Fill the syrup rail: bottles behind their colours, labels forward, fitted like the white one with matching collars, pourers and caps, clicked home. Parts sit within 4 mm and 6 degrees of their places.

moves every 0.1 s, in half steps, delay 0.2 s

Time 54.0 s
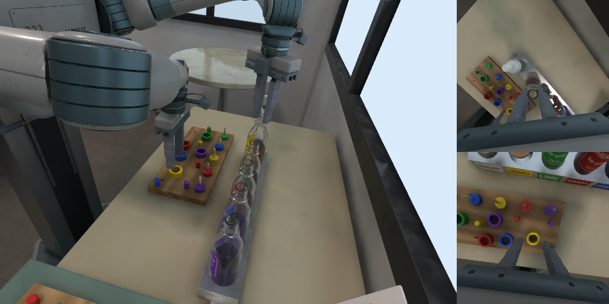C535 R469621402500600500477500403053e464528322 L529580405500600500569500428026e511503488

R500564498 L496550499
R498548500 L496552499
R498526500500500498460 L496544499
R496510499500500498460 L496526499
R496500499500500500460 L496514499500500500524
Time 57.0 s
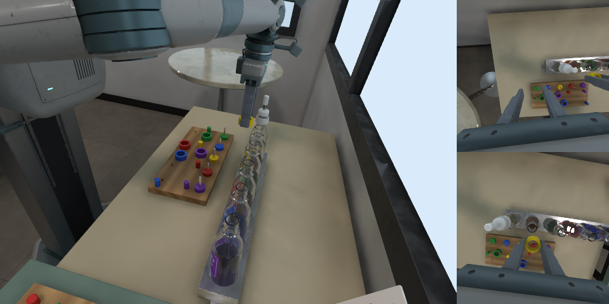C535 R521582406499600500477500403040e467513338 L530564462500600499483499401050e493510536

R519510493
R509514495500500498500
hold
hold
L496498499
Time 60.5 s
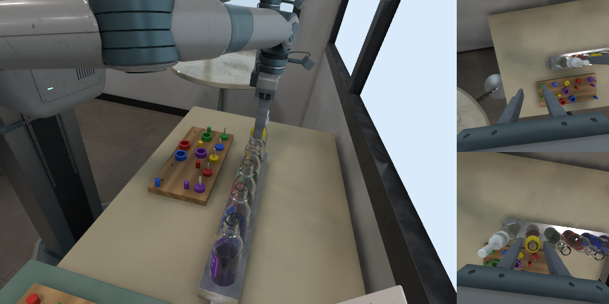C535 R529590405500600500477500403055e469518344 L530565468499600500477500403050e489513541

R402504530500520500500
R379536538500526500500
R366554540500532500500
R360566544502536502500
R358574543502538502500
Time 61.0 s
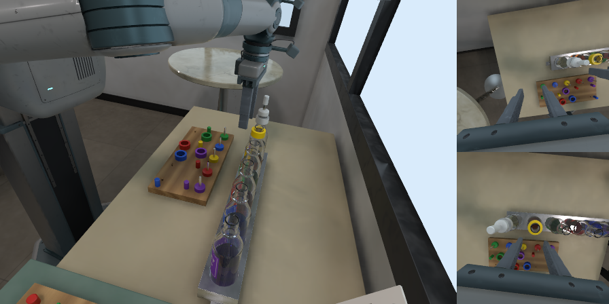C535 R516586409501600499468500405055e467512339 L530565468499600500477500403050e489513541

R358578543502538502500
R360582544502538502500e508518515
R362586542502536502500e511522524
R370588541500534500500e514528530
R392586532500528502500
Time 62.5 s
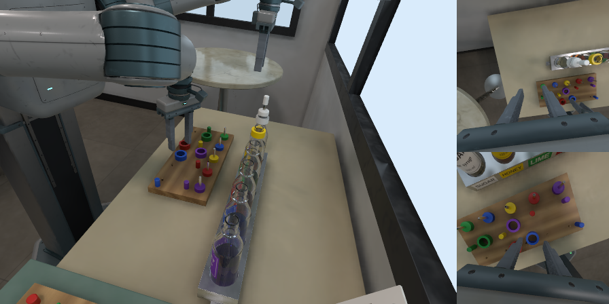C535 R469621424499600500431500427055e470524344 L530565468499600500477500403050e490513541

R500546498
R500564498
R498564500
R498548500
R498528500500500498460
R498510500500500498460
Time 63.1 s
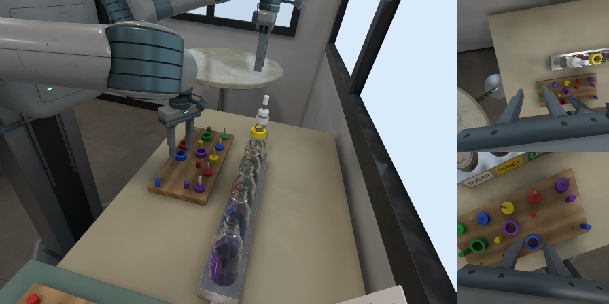C535 R470629423499600500431500427055e471530345 L530565468499600500477500403050e490513541

R496502499500500498460
R496498499
R498498498500500500460
hold
hold
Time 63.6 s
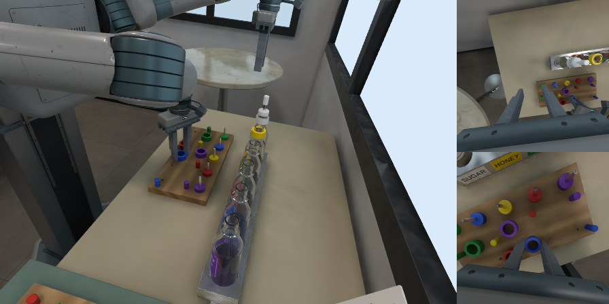C535 R470633423500600500431500427040e471533345 L530565468499600500477500403050e490513541

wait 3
R496498499
hold
hold
R501478494 L481504495500504498500
R506456485500498500500 L461516490500508498500e495502507
R521430455500492500500 L432548482500516500500e492510513
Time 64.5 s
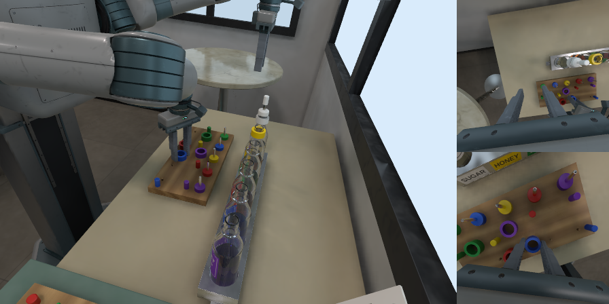C535 R470633423500600500431500427040e471533345 L530565468499600500477500403050e490513541

R536414424500486500500 L409582474500524500503
R550408394500482500500 L395610470500534500500
R559408377500478500500e456434390 L387626469500540500504
R564412368500476500500 L385634470500544502500
R567416365500474500500 L385638470500544502500
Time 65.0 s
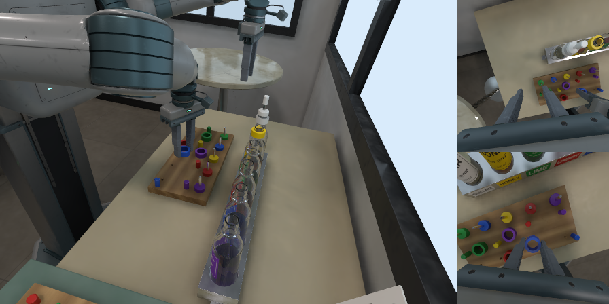C535 R475621414500600500436500423040e468524335 L518576465500600500466500406053e488516544

R567418363500472500500 L387640471498544502500
R568418361498472500500 L393638472498542502500e526550478
R568418361498470500500 L409628476498534502500
R568418361498470500500 L428610481498526502500
R568418361500472500500e447474433 L453582489
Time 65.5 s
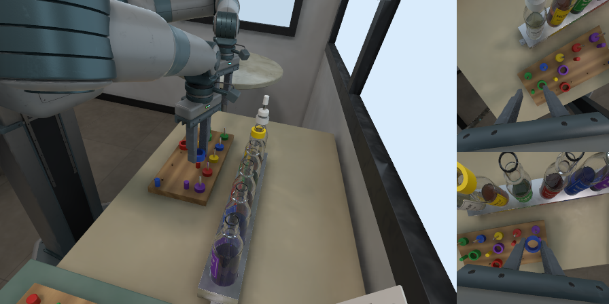C535 R489605388500600501450500413040e457514312 L498603459500600501440501420055e491525542

R568420361500472500500 L475558494500508500500
R568420361500474500500 L488536498
R565422364498476498500 L494520499
R557430377498480498500 L498508498
R548442398498486498500
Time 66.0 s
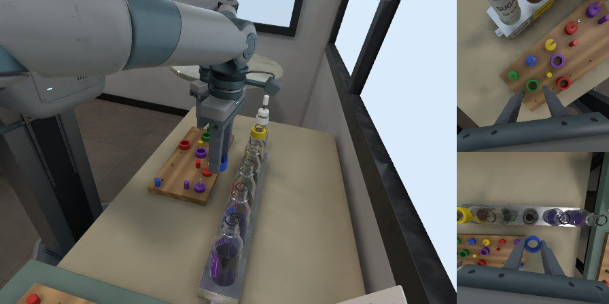C535 R501591364499600501466500406040e447510298 L489619457500600500432500427055e495532539

R535470432
R522494461498496500500
R513510482
R507512493
R503508496
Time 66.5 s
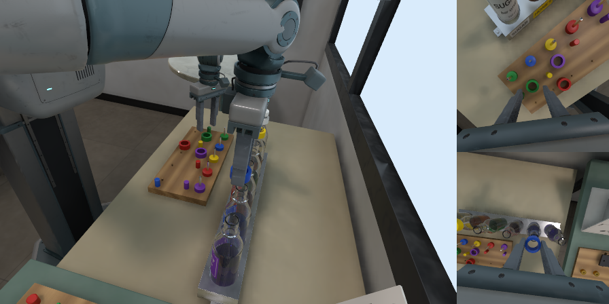C535 R513580344500600500476500403040e443509294 L489621456500600500431500427055e495533538

hold
hold
hold
hold
hold
hold
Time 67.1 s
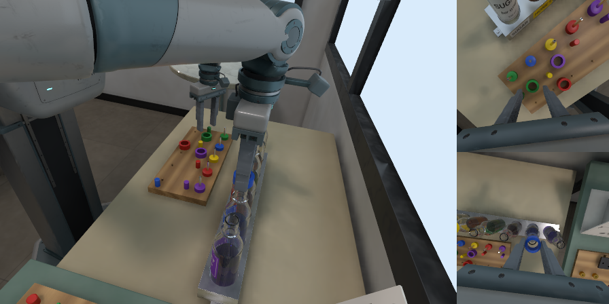C535 R514582343500600500477500403040e444510295 L489621456500600500431500427055e495533538

R498506500 L498522498
R498514502 L501546496
R498522502 L501564496
R498524502 L500564498
R496520499 L498548500
R496516499 L498528500498500500460
R496510497 L496510499498500500460
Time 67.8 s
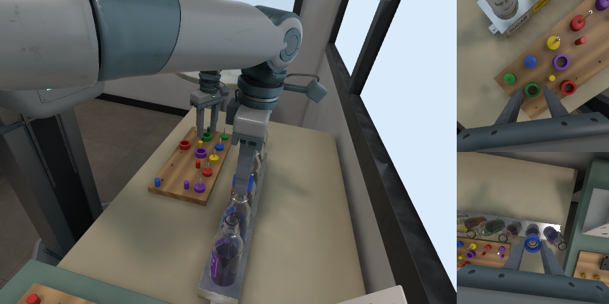C535 R514585343500600500477500403040e444511295 L489629456499600500431500427055e497537537

L498500500500500500460
L498498500500500500490
R498500500 L498498500500500500490
L498498498500500500490
hold
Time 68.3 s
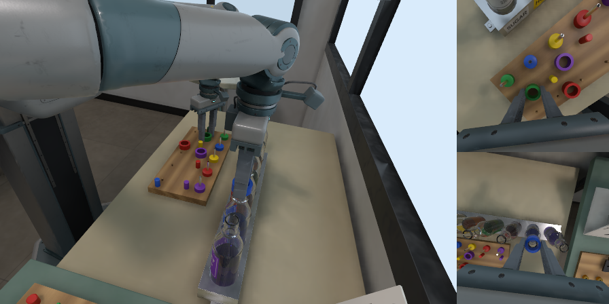C535 R514587343500600500477500403040e444513294 L489633456499600500431500427039e497539537

hold
hold
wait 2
R496512497 L498476498
R496524497e504510501 L502452488500498498500
R496532497 L514422460500492498500
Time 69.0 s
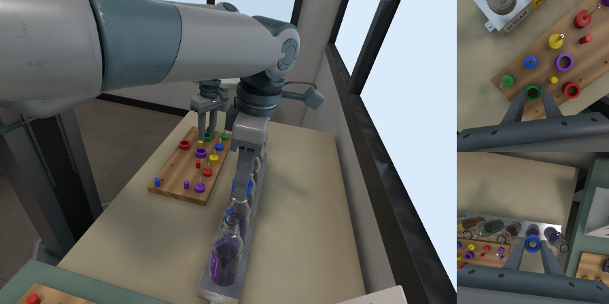C535 R514587343500600500477500403040e444513294 L489633456499600500431499427039e497539536

R498528500 L529402426500484500500e541442431
R498520500 L542392395500478500500e555432403
R498510498500500500515 L551390374500474500500e559426379
L555394365500470500500
R496496499 L556398359500468500500
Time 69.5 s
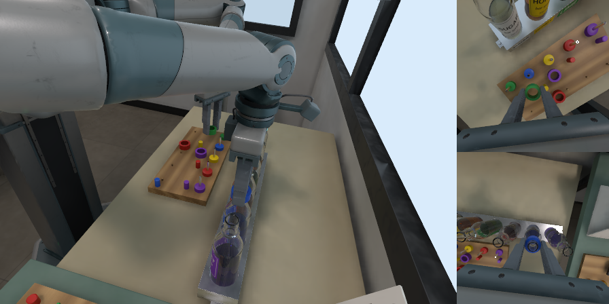C535 R514592343500600500477500403040e445515294 L494617445500600500438500422039e501532529

R496472501 L556398357500468500500
R492442501 L556400355498468500500
R480404499 L556400355498468500500
R458374496e465434489 L556402355498468498500
R420374492e442428469 L558404355500468498500
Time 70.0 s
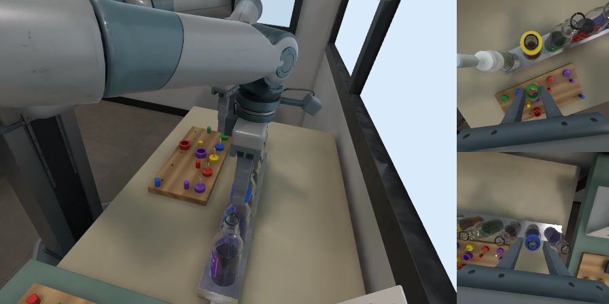C535 R514588343500600500477500403055e445513294 L507598418499600501456500410039e511519504

R382390488e419434449 L558410357500472498500
R351424483e403454433 L554426373498478498500
R339452482e396470428 L548450394498484498500
R355474484e407486435 L537480431498490498500
R384486491e427494450 L526504463
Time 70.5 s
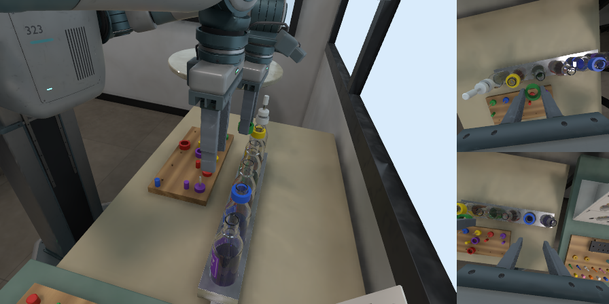C535 R496568341501600500477500403055e433501287 L518581391499600501473500404039e514509478

R426494497 L516516486
L510516498
R484500502
hold
hold
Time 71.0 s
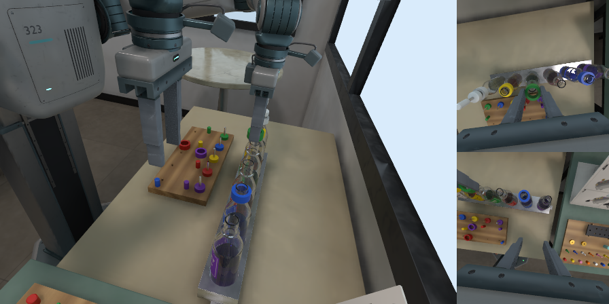C535 R478565338500600500477500403055e419498278 L523581384500600500477500403039e514509469

hold
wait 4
R499498504 L497498504
L499498506
hold
R499496504
